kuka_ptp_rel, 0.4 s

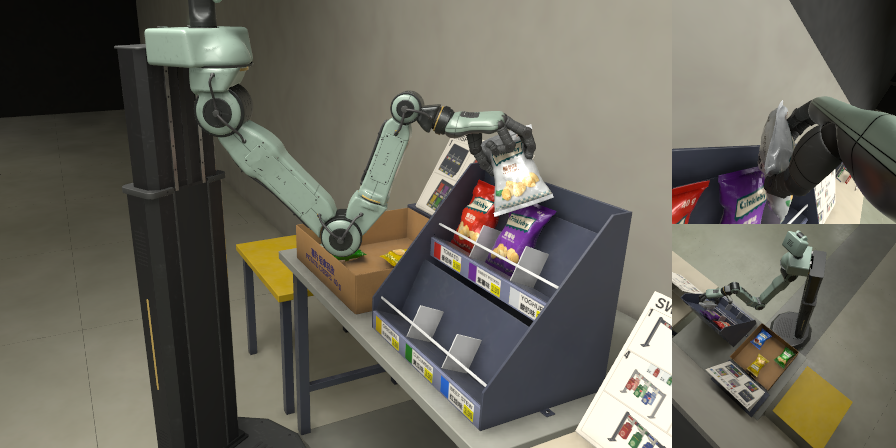R joints -31 37 123 -9 -89 14, 656 324 1229, 50 31 -81, 82 15 56, 72, tips 20 10 148, 30 100 150, 8 102 150, -13 49 78. Torso joints 620. Base. Camera 1146 -1014 1562, -56 76 -33, 81 59 -1

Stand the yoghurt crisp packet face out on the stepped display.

PTP_REL {A1 6.79, A2 5.45, A3 -11.87, A4 -7.65, A5 -5.82, A6 22.26}
GRIP(69.7)
